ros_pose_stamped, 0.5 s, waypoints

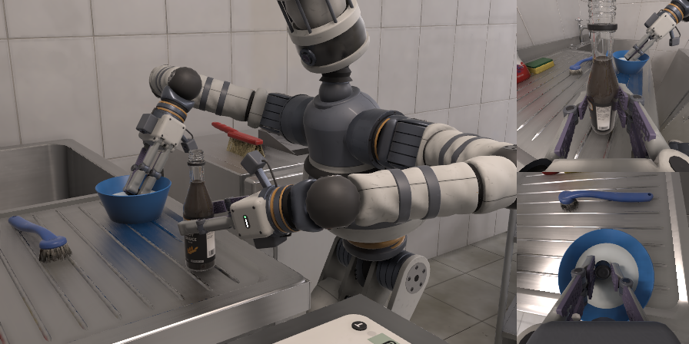R 474 -92 59, 59 17 -79, 11 -98 -13, 26. L 485 198 78, 35 -88 -31, -93 -37 1, 45. Camera 855 912 379, -53 -80 -27, -83 56 -1
right_pose: {position: {x: 0.4742, y: -0.0921, z: 0.0592}, orientation: {x: -0.946, y: -0.032, z: -0.312, w: 0.081}}
right_gripper: {position: 0.0257}
left_pose: {position: {x: 0.4846, y: 0.1983, z: 0.0776}, orientation: {x: 0.670, y: -0.454, z: 0.484, w: 0.332}}
left_gripper: {position: 0.0446}

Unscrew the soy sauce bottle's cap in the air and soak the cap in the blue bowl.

right_pose: {position: {x: 0.4789, y: -0.0915, z: 0.0419}, orientation: {x: -0.946, y: -0.032, z: -0.313, w: 0.081}}
right_gripper: {position: 0.0429}
left_pose: {position: {x: 0.4839, y: 0.1981, z: 0.0704}, orientation: {x: 0.669, y: -0.454, z: 0.486, w: 0.332}}
left_gripper: {position: 0.0838}
